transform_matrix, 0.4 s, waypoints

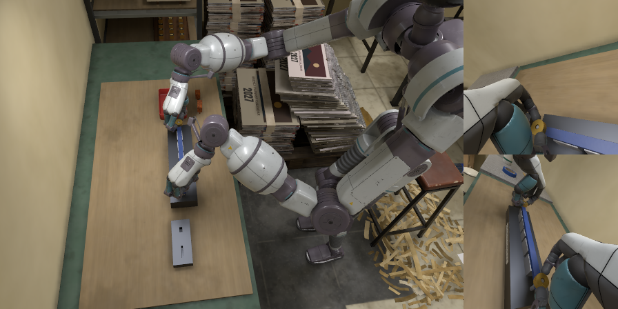R 767 -139 84, 2 1 -100, 56 83 2, 12, tips 24 35 133, 26 82 136, 8 54 92. L 767 151 83, 1 0 -100, -78 -62 -1, 11, tips 24 -35 133, 26 -78 134, 9 -55 91. Camera 774 794 1126, -14 -59 -80, -99 16 6
right matrix: -0.830 0.557 0.017 0.767 0.557 0.830 0.008 -0.139 -0.009 0.016 -1.000 0.084; gripper: 0.012; thumb: 0.024 0.035 0.133; index: 0.026 0.082 0.136; middle: 0.008 0.054 0.092
left matrix: 0.624 -0.782 0.010 0.767 -0.782 -0.624 0.000 0.151 0.006 -0.007 -1.000 0.083; gripper: 0.011; thumb: 0.024 -0.035 0.133; index: 0.026 -0.078 0.134; middle: 0.009 -0.055 0.091

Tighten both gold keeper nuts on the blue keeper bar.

right matrix: -0.411 0.911 0.008 0.765 0.911 0.411 0.004 -0.138 0.000 0.009 -1.000 0.084; gripper: 0.000; thumb: 0.025 0.047 0.128; index: 0.028 0.068 0.130; middle: 0.009 0.054 0.085
left matrix: 0.121 -0.993 0.008 0.767 -0.993 -0.121 -0.001 0.151 0.002 -0.008 -1.000 0.083; gripper: 0.000; thumb: 0.026 -0.051 0.127; index: 0.029 -0.064 0.128; middle: 0.009 -0.054 0.085
